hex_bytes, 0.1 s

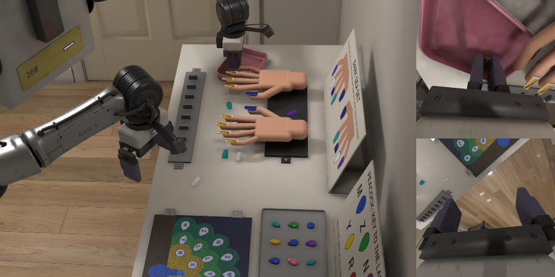R -178 957 1003, 0 100 0, -58 0 -81, 94. L 3 1193 1641, 0 100 0, -10 0 -99, 12. Base. Camera 1232, -4 67 74, 100 6 0

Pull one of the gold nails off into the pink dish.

8008008008008008000008017FF829800800800B72800800800
